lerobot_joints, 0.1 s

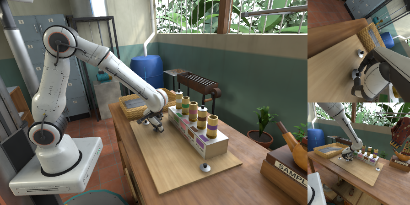R joints -13 18 119 39 62 -169, 499 250 25, 30 16 -94, -49 87 0, 11, tips 24 42 155, 25 87 156, 9 62 105, -14 57 94, -30 56 84. Torso joints 434. Base. Camera 518 -566 568, -3 91 -42, 100 0 -7
{"j1.pos": -12.7, "j2.pos": 17.8, "j3.pos": 118.7, "j4.pos": 38.5, "j5.pos": 61.8, "j6.pos": -168.6, "grip.pos": 8, "thumb_x.pos": 24.2, "thumb_y.pos": 41.8, "thumb_z.pos": 155.1, "index_x.pos": 24.9, "index_y.pos": 87.3, "index_z.pos": 156.5, "middle_x.pos": 9.3, "middle_y.pos": 61.6, "middle_z.pos": 105.4, "ring_x.pos": -13.9, "ring_y.pos": 56.7, "ring_z.pos": 93.8, "little_x.pos": -30.1, "little_y.pos": 55.6, "little_z.pos": 84.4, "t1.pos": 434.3, "forward.pos": 0.0, "left.pos": 0.0, "turn_left.pos": 0.0}

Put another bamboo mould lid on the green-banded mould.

{"j1.pos": -12.6, "j2.pos": 17.8, "j3.pos": 118.8, "j4.pos": 38.5, "j5.pos": 61.6, "j6.pos": -168.7, "grip.pos": 4, "thumb_x.pos": 24.2, "thumb_y.pos": 45.9, "thumb_z.pos": 154.1, "index_x.pos": 25.4, "index_y.pos": 82.3, "index_z.pos": 156.5, "middle_x.pos": 9.2, "middle_y.pos": 61.7, "middle_z.pos": 105.2, "ring_x.pos": -14.0, "ring_y.pos": 57.1, "ring_z.pos": 93.4, "little_x.pos": -29.8, "little_y.pos": 55.6, "little_z.pos": 84.3, "t1.pos": 434.2, "forward.pos": 0.0, "left.pos": 0.0, "turn_left.pos": 0.0}
